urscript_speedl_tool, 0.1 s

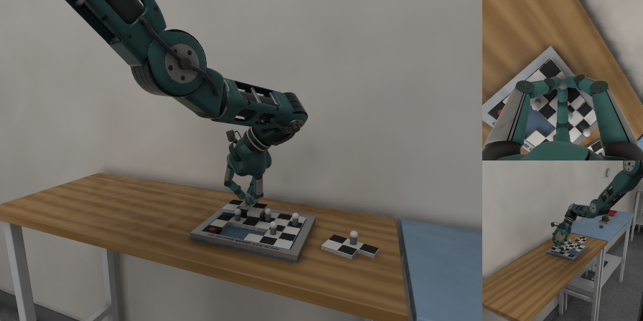R 20 269 743, -1 91 42, 100 2 -1, 9, tips 0 -12 151, 12 7 151, -11 6 152. Camera 328, 0 24 97, 100 -1 0

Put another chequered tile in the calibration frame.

speedl(in_tool([-0.001, 0.002, 0.018, 0.04, -0.01, 0.08]), a=5)
rq_move(255)
set_thumb([0.000, 0.000, 0.000])
set_index([0.000, 0.000, 0.000])
set_middle([0.000, 0.000, 0.000])
